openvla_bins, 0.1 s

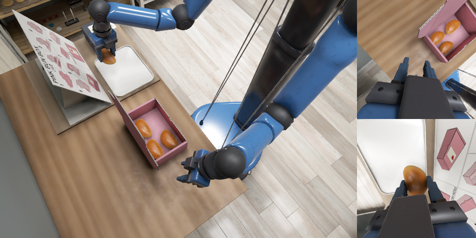R -311 -274 1085, -13 50 86, -77 49 -40, 51. L 18 166 790, -47 28 84, 28 -85 44, 40. Base. Camera 1866, 2 -45 -89

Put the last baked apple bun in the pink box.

139 138 116 126 127 130 129 128 128 128 128 128 128 108 128 128 128
